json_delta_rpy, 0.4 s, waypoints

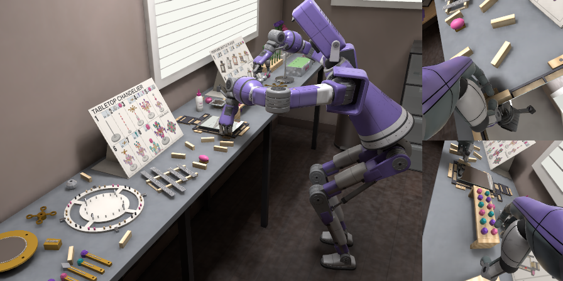R 471 -229 153, 0 0 -100, 70 71 0, 39, tips 15 10 116, 15 84 117, 6 43 74, -10 40 66. L 583 203 23, 2 -33 -94, -20 -93 32, 2, tips 18 -34 106, 19 -57 108, 6 -44 64, -10 -42 58. Base. Camera 256 1870 827, 21 -87 -45, -98 -22 -3

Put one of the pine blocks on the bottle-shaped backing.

{"right": {"position": {"x": -0.8, "y": 0.4, "z": 0.0}, "thumb": {"thumb_x": -0.1, "thumb_y": -0.1, "thumb_z": 0.0}, "index": {"index_x": 0.3, "index_y": -0.4, "index_z": -0.5}, "middle": {"middle_x": 0.0, "middle_y": 0.1, "middle_z": -0.1}, "ring": {"ring_x": 0.0, "ring_y": 0.0, "ring_z": 0.1}}, "left": {"position": {"x": -0.4, "y": 2.0, "z": -2.0}, "rotation": {"roll": 1.7, "pitch": -3.8, "yaw": -0.1}, "grip": 0.00, "thumb": {"thumb_x": 0.8, "thumb_y": -4.3, "thumb_z": -2.0}, "index": {"index_x": 0.7, "index_y": 4.3, "index_z": -2.3}, "middle": {"middle_x": 0.0, "middle_y": 0.0, "middle_z": -0.1}, "ring": {"ring_x": 0.0, "ring_y": 0.8, "ring_z": 0.7}}, "base": {"forward": -0.2, "left": -0.2, "turn_left": 0.0}}
